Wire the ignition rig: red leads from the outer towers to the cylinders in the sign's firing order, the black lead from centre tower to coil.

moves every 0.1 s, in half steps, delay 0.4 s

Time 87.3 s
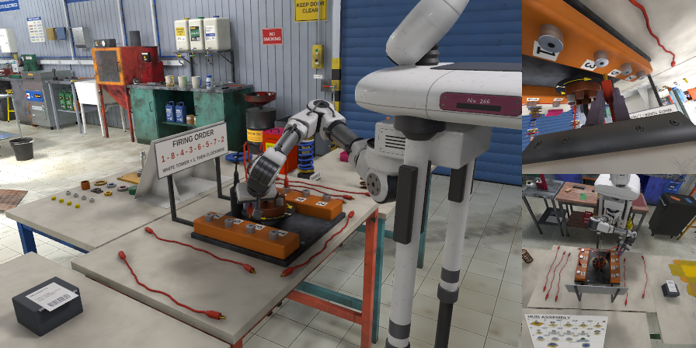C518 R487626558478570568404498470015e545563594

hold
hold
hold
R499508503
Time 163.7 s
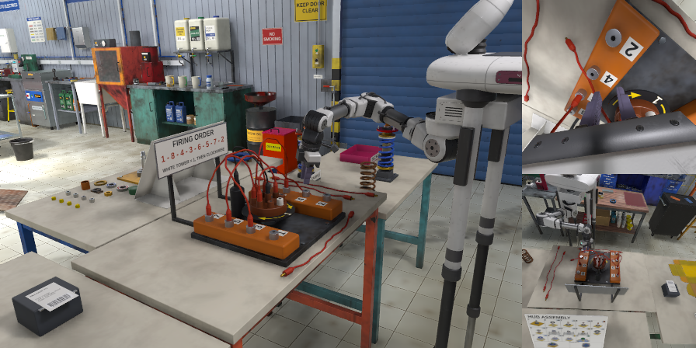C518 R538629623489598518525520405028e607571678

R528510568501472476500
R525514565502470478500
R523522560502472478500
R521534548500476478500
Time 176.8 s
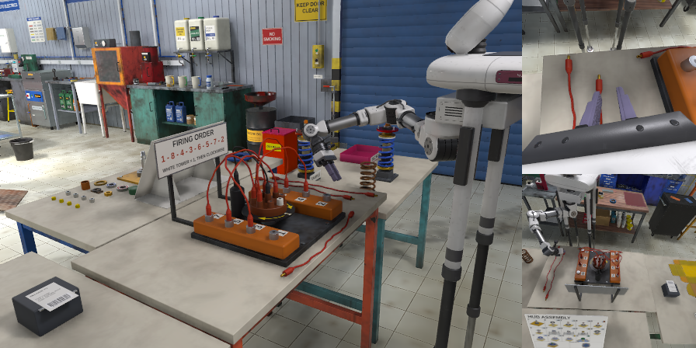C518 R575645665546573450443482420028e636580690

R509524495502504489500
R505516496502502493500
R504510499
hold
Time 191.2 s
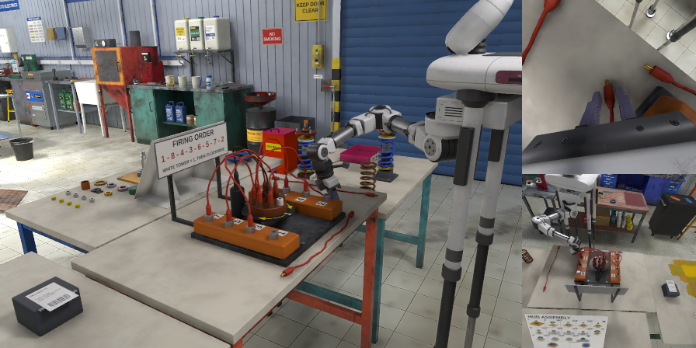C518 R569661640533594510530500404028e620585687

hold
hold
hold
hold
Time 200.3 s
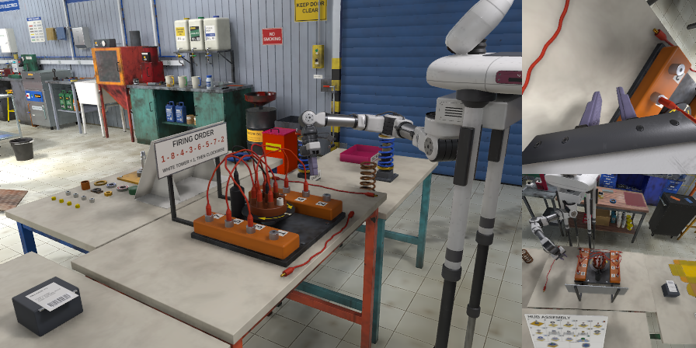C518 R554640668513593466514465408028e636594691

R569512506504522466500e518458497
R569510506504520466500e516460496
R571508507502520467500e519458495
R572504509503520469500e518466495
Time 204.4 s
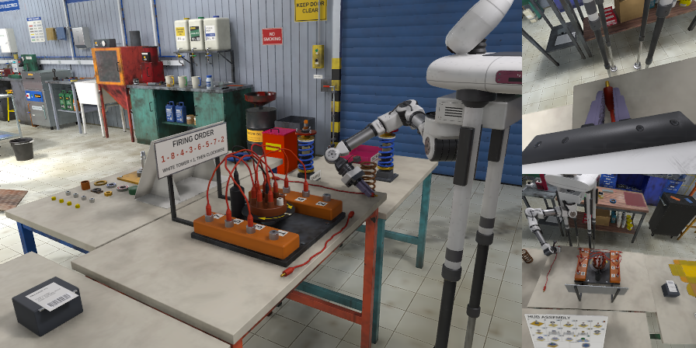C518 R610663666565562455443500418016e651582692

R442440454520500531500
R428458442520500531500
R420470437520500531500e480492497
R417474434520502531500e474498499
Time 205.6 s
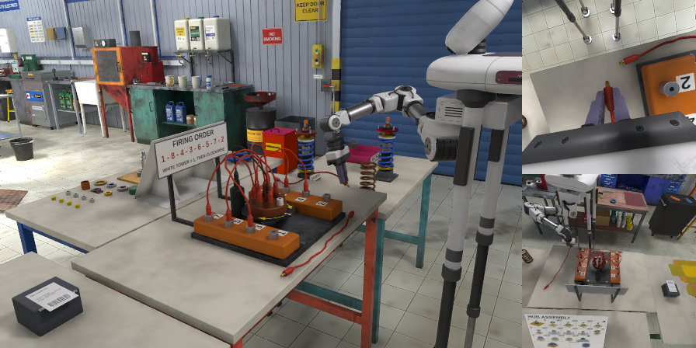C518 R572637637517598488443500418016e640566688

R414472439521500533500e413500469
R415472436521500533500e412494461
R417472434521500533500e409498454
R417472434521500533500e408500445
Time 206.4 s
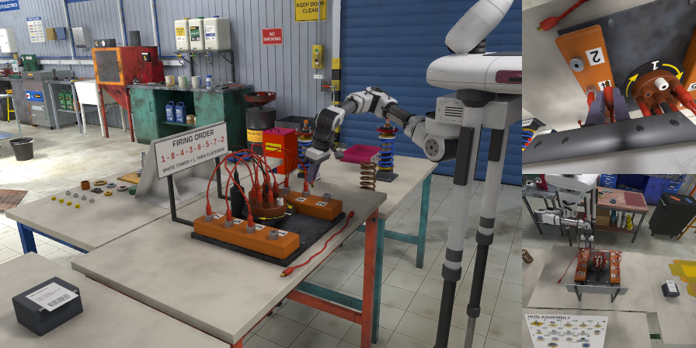C518 R536625610471594518443498418016e604565674

R449502507510500515500
R466504513508500510500
R481504512505500507500
R490504508
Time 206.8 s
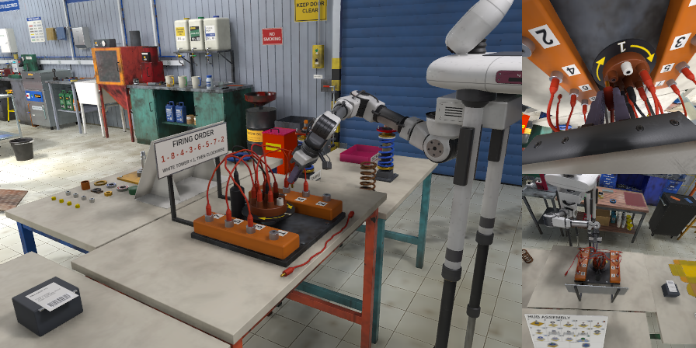C518 R519622603453583530444498418016e591566664

R497502503501500502500
R499500503
hold
hold
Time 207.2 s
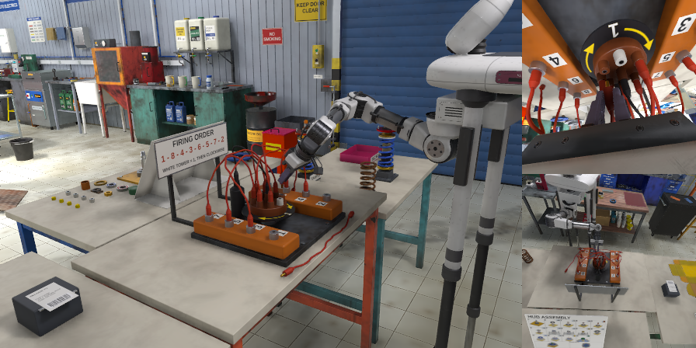C518 R514623605449579533444498417016e590567663

hold
R500512500504500499500
R500522500505500496500
R500526500
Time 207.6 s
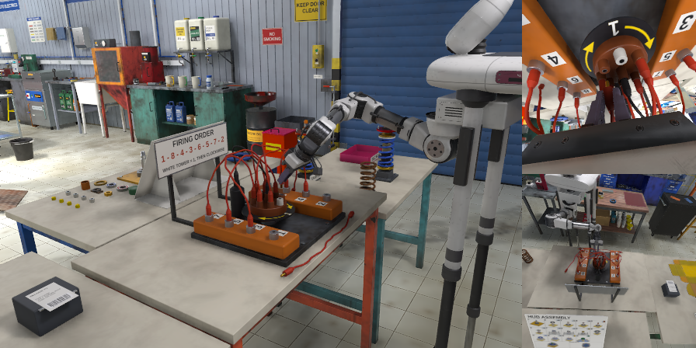C518 R514623606448579533444498417016e590567663

R500524500502500499500e494504496
R499518498
R499514498
R500514500
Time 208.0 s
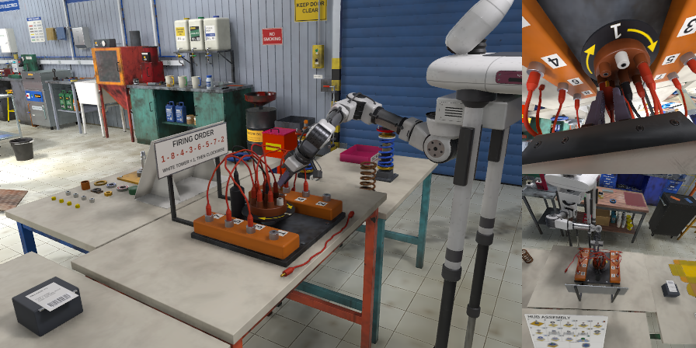C518 R514626606450579535444501417016e589569662

R500512500
R500508500
hold
hold
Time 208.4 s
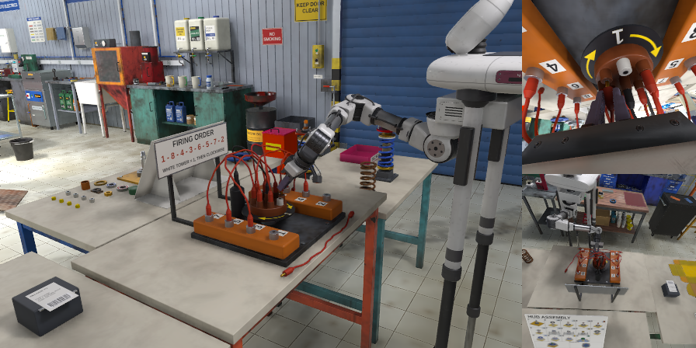C518 R514630605450579535444501417016e588570662

hold
R500510500
R500518500
R498522501499500496500
R498524501498500494500
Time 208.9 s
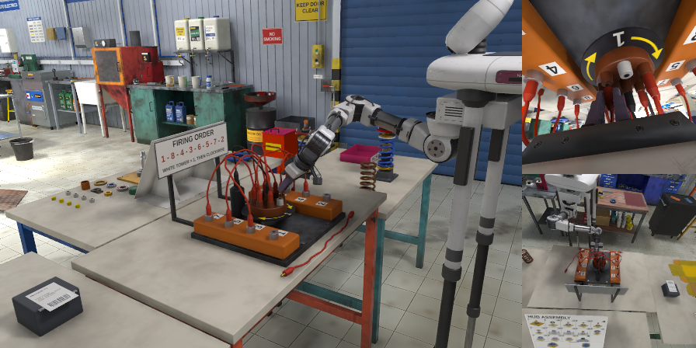C518 R514631605449579536444501417016e588570662

R498520501499500496500
R500516500500500500500
hold
hold
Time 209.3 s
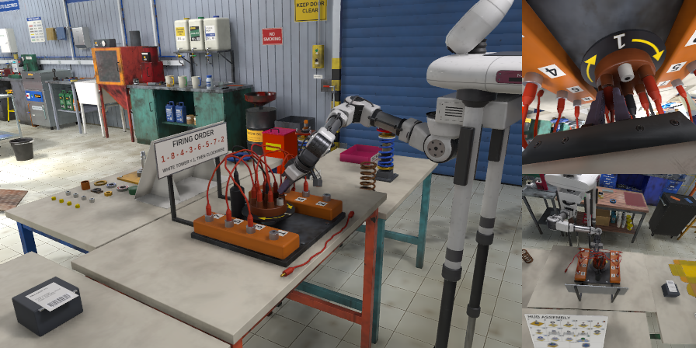C518 R514632605450579536444501417016e588571662

hold
R498506501
R498498501e505490502
Re503494501
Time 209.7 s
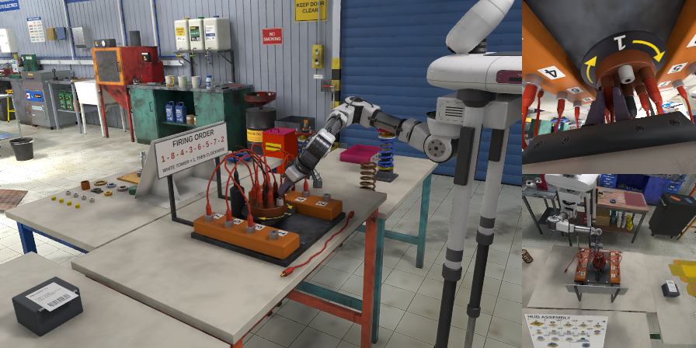C518 R514633605449578536443501418016e587572662

R500496500
hold
hold
R500498500
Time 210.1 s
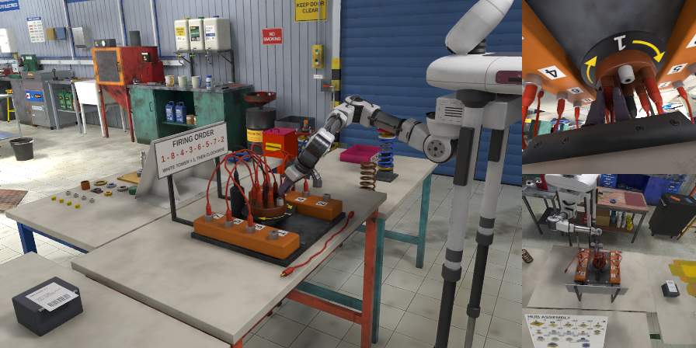C518 R514633605450579535444501417016e588571662

R500500500501500502512
hold
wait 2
R500502500
hold
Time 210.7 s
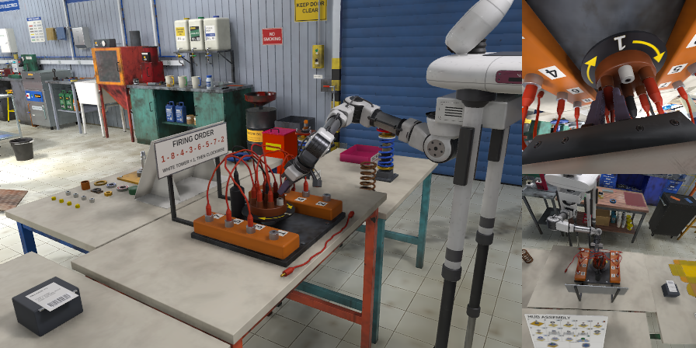C518 R514633605450579535443501418016e588571662

hold
hold
R515486490
R531470481501498497500
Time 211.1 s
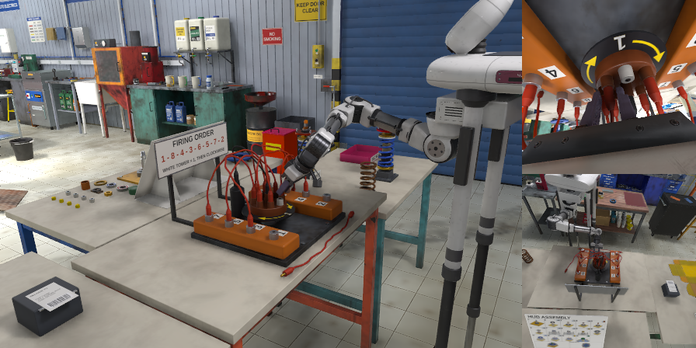C518 R514633605450579536443501418028e588571662

R542466482505486492500e513470501
R546470491511474483500
R549480505512470480500
R548490518510468481500
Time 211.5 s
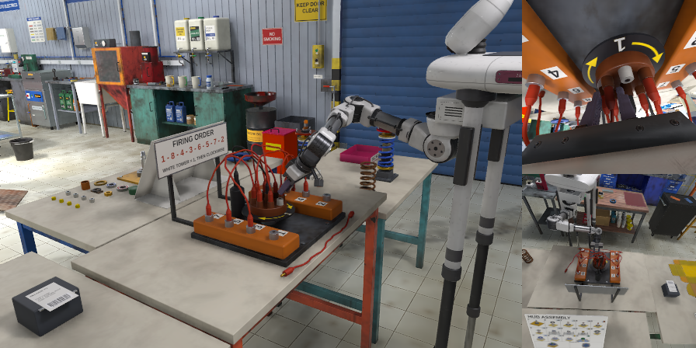C518 R517630603450579535444502417028e588570662

R548498531508466482500
R549500539508466482500e552526553
R548502541508466482500e554532552
R544506543509466484500e560518545
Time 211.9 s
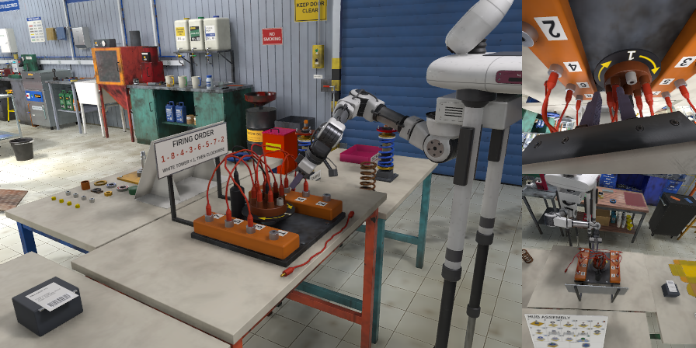C518 R527625604453583531463514408028e594565666

R541504544509466484500e564504539
R541502544508464482500e565504535
R536502544508464482500e564504533
R531504542509466484500
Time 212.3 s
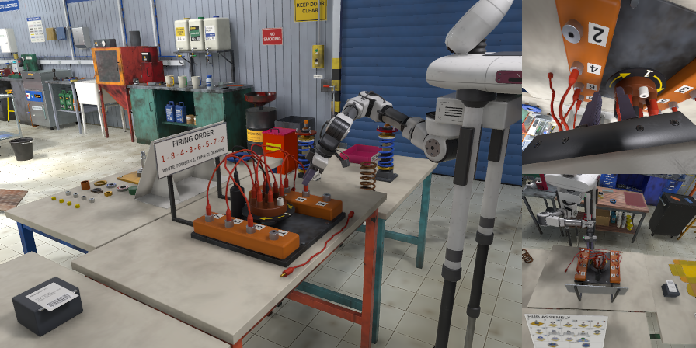C518 R537626612457587525490523403028e607569677

R525504544511466483500
R521502543509466484500
R514504546509466484500
R505506547509464484500
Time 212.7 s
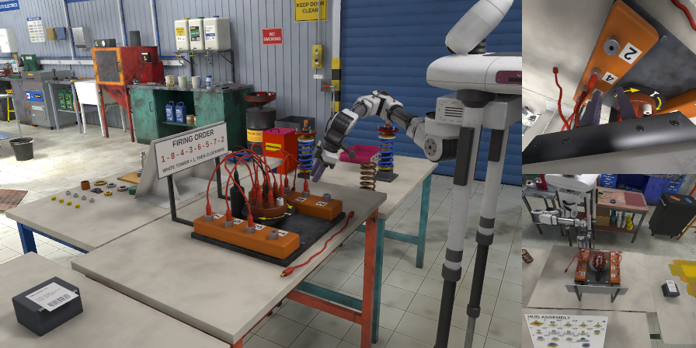C518 R545626622462590519518528406028e620570684

R498508550508464482500
R492510550509466484500e520504507
R484512553509466484500e513504506
R478512555509464484500e503506503
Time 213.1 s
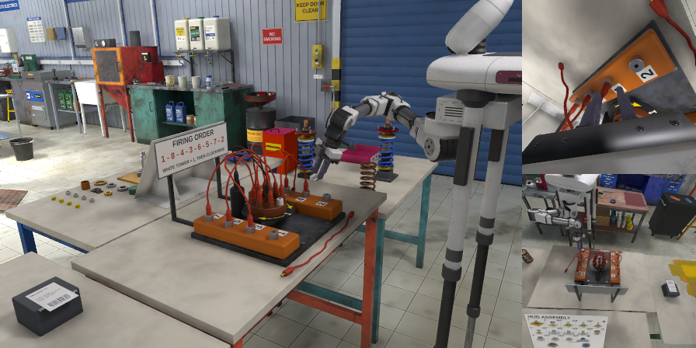C518 R548627631468594516545530416028e629572687

R473514558507464484500e496506500
R469512559508464486500
R468510562509464486500
R468508562509464486500
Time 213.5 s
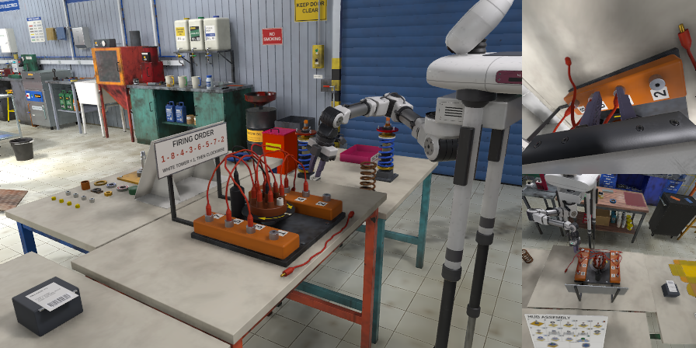C518 R545630643476596514569527432028e632574688

R467506560509464486500
R468506562509464484500
R470506561509464484500e476498492
R473508558508466486500e477494492
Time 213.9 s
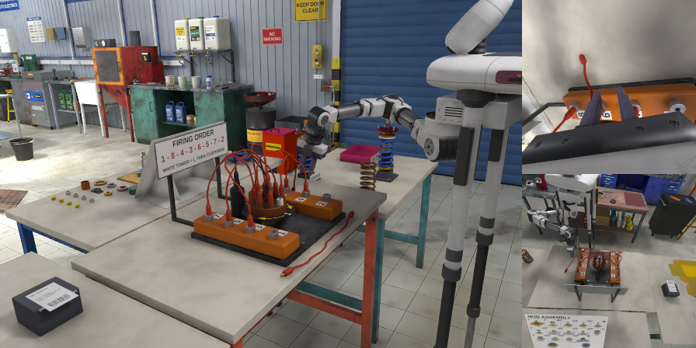C518 R539632654482597514585522452028e630575688

R476516554508464486500
R478524549507464484500
R484534536506470487500
R490536523503476490500
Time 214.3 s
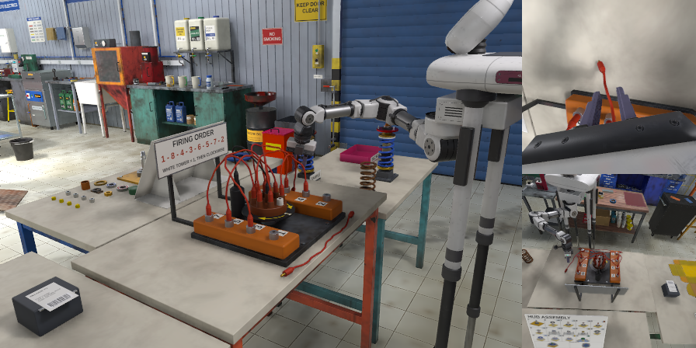C518 R532634668491598516597512480028e624576686

R494532513502482493500
R497526508500486496500
R500518504
R501510502499496498500
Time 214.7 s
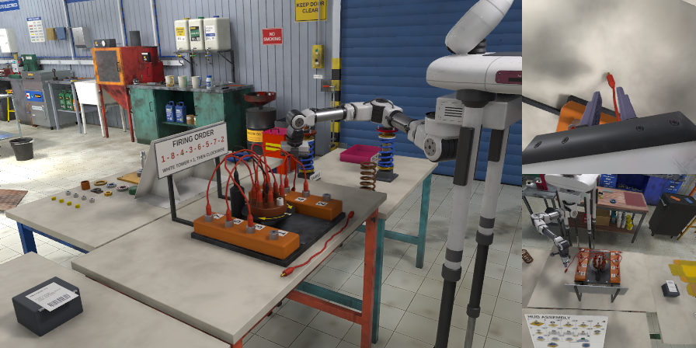C518 R529640676497598518600503502028e619579685

hold
hold
R500500500
hold
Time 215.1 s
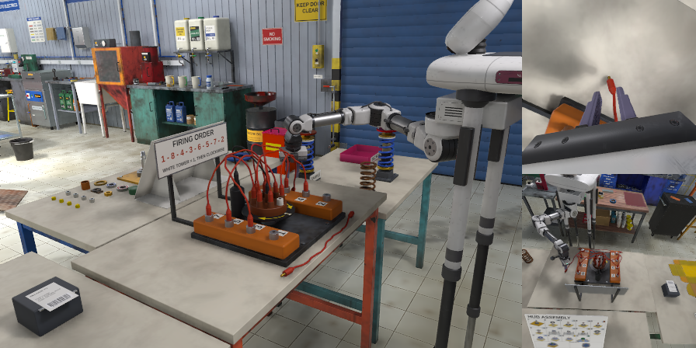C518 R528644677498598517600500509028e618581685

hold
R500510500497496499500
R500520500493492498500
R502536499487488499500e504522505
R503546501484484498500
R503544501489486498500
R500538500493492498500
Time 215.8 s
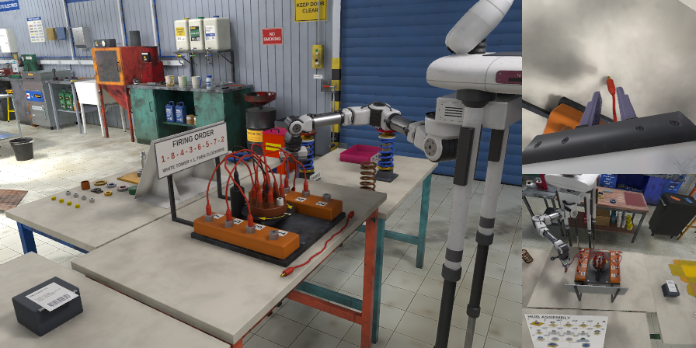C518 R528646677499599516599500512028e618583686

R500530500496496500500
R500526500
R501520502
R500516500
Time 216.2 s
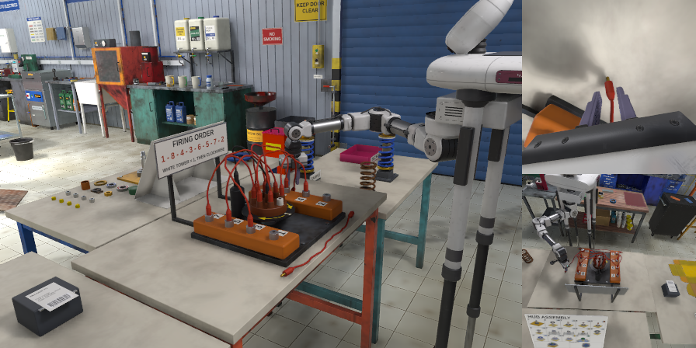C518 R529654677499600507598500521028e619589686

R500512500
R500508500
hold
hold
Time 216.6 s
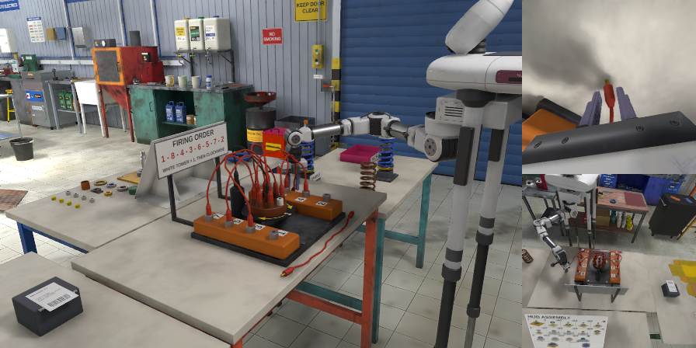C518 R529659677499600505597500522028e619592686

R500500500500500500472
hold
hold
hold
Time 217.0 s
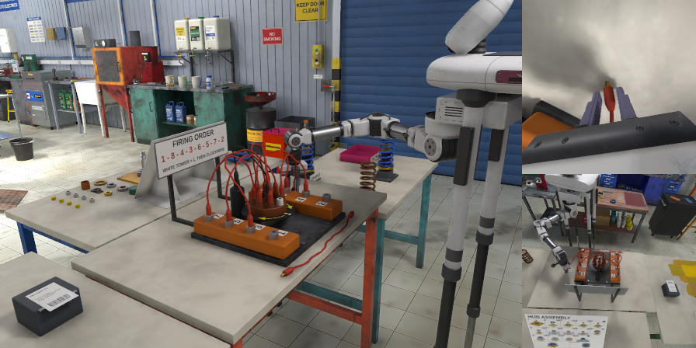C518 R529661677499600505597500522028e619593686

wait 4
R500478500498502501500e500484500
R498452501497504503500e507472502
R487424501493510505500e499468498
R478406500490516506500e494470496
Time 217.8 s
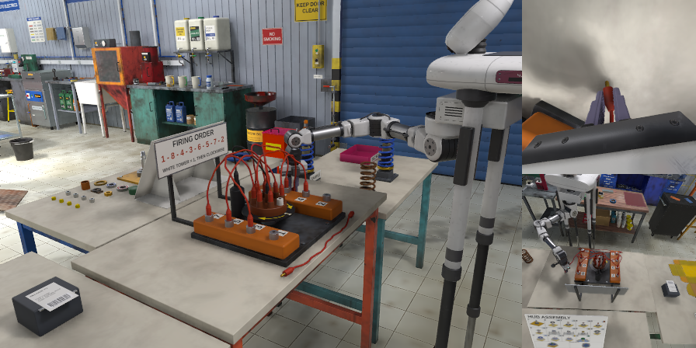C518 R529661677499600505597500522016e619593686

R467398498486522508500e488466492
R463400493481524507500e480468488
R471400481479524508500e483468489
R483402468479526508500e498470494
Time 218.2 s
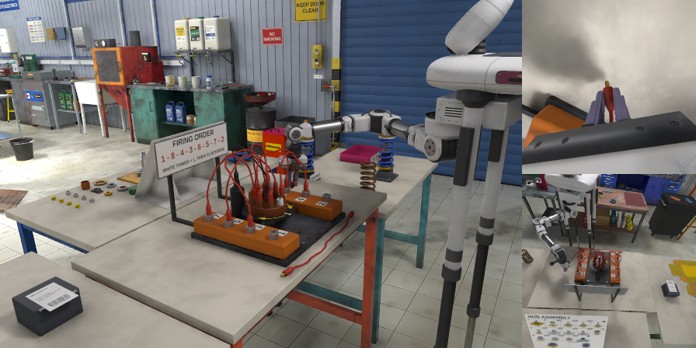C518 R527649678497600502599503517016e619587686

R508408454479528506500e520474503
R530418444477526507500e537478512
R547432433479524506500e551484517
R556446427478524504500e558492518
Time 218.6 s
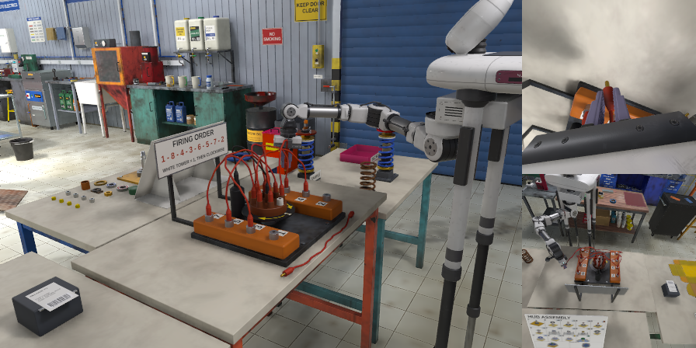C518 R520628675490599490600510498016e616580684

R562464421478524504500e567500519
R566482417478524504500e569508518
R566500417478524504500e571518518
R567516418478522504500e568526515
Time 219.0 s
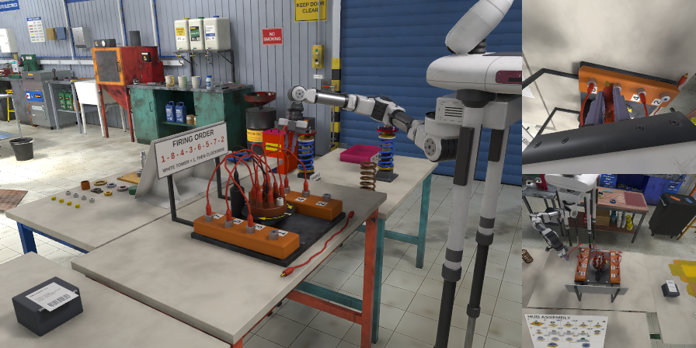C518 R527611662482596478597513477016e627576687

R566532421480522503500e567534513
R563544424480522503500e564540510
R556556429480522503500e560542507
R545564433480522503500e555542504
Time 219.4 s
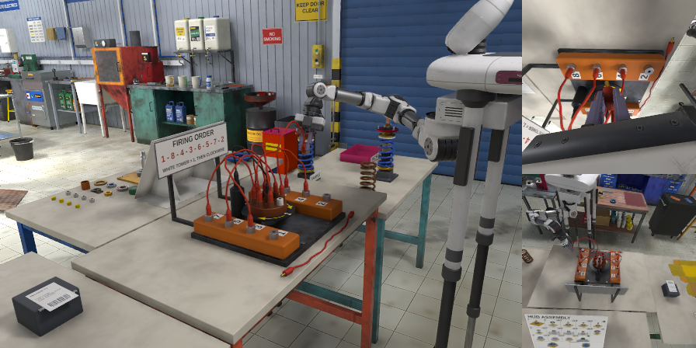C518 R541608645474591468590511458016e642579691

R530562444482518503500
R513556456485514501500
R501544470489510500500
R495532482494508500500
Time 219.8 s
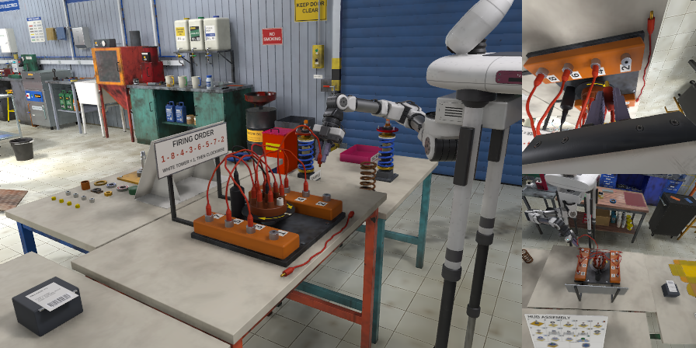C518 R553618629465585460582507443016e655587692

R496518491496504500500
R496508495
hold
hold
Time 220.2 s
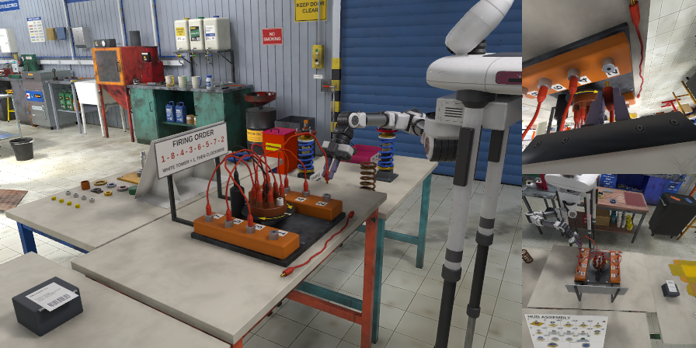C518 R556628621460580456575501434016e656593693

R500500500
hold
hold
R501512497
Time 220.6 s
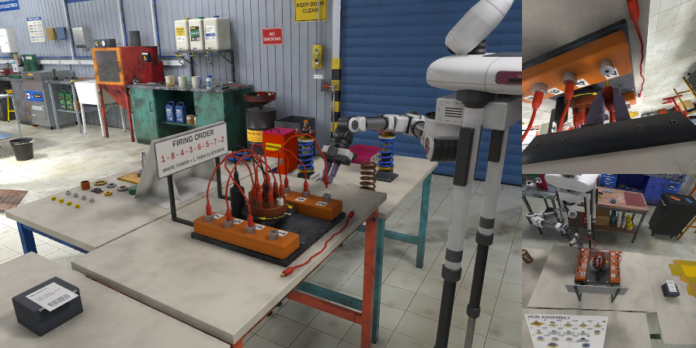C518 R555630620460580455575500433016e656594693

R502522493
R502524493498500501500
R501522497
R502518499e506504500
R500514500
R500514500
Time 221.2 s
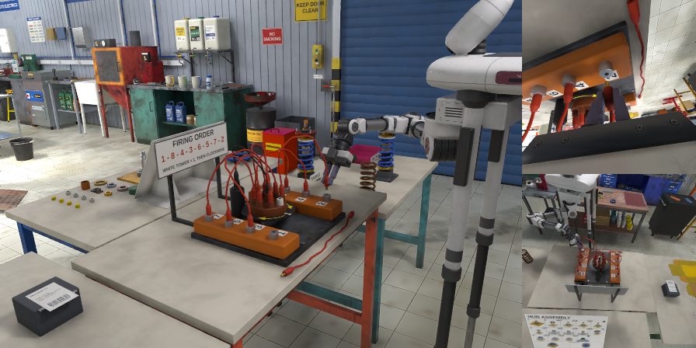C518 R555633619460580455575500434016e656596693

R500514500
R501508502
hold
hold
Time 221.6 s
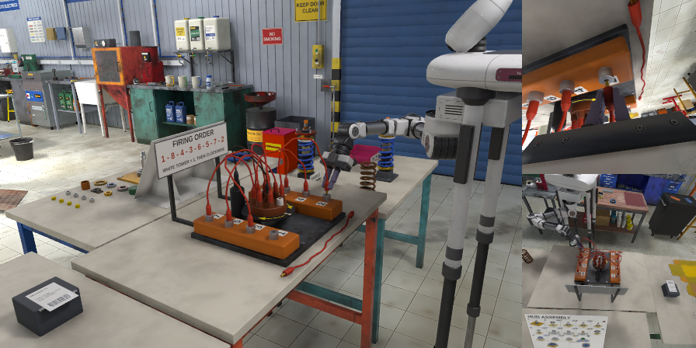C518 R556637619460579454575500434016e656597692

hold
R500508500
R500516500
R500520500503500497500
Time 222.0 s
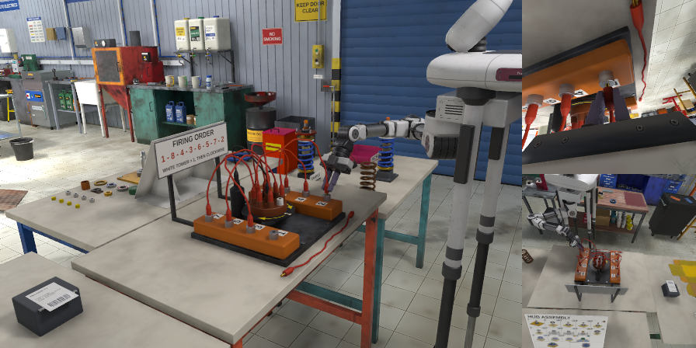C518 R555638619459579454575500434016e657598692

R500520500
hold
R501512502500500500500
hold
hold
